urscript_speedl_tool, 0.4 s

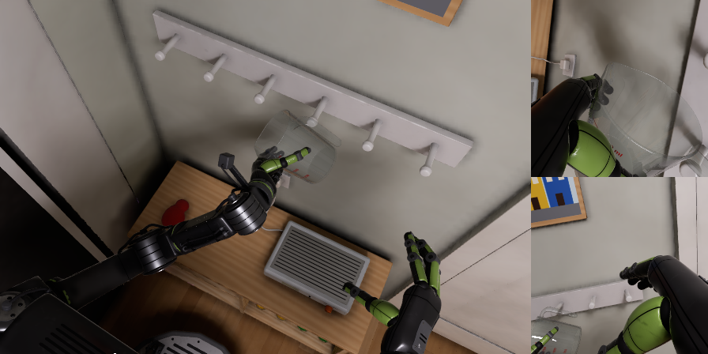R 193 672 188, -26 51 82, 75 -43 51, 96, tips 15 -12 123, 21 106 124, 4 106 125, -13 107 122, -28 104 102. L 85 890 505, 77 3 64, 42 -79 -46, 96, tips 15 11 122, 21 -118 115, 4 -111 122, -12 -109 120, -28 -109 99. Camera 1526, 3 90 44, 100 -3 0

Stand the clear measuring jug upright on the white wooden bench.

speedl(in_tool([0.000, 0.000, 0.000, 0.00, 0.00, 0.00]), a=5) # right
rq_move(0) # right
set_thumb([0.000, 0.000, 0.000]) # right
set_index([0.000, 0.000, 0.000]) # right
set_middle([0.000, 0.000, 0.000]) # right
set_ring([0.000, 0.000, 0.000]) # right
set_little([0.000, 0.000, 0.000]) # right
speedl(in_tool([-0.030, 0.036, -0.103, 0.00, 0.00, 0.00]), a=5) # left
rq_move(2) # left
set_thumb([0.000, 0.000, 0.000]) # left
set_index([0.000, -0.004, 0.000]) # left
set_middle([0.002, 0.004, 0.000]) # left
set_ring([-0.005, -0.002, 0.000]) # left
set_little([0.000, 0.000, 0.000]) # left
